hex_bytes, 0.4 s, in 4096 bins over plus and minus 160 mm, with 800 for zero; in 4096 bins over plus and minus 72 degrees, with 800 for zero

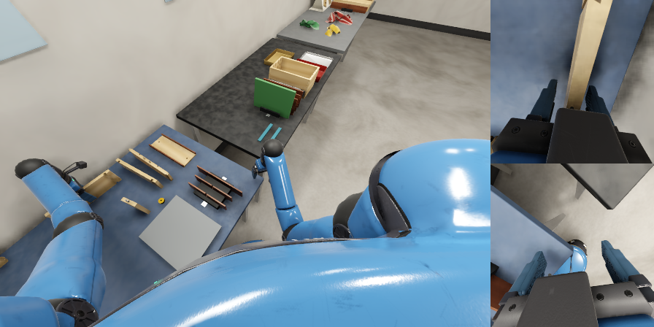R 92 699 393, -3 99 11, 95 0 30, 94. L -704 694 275, 0 100 0, -79 0 61, 50. Base. Camera 737, 0 84 54, 100 0 0

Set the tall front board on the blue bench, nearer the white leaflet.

8008008008008008000008047FC804800800800EB3800800800
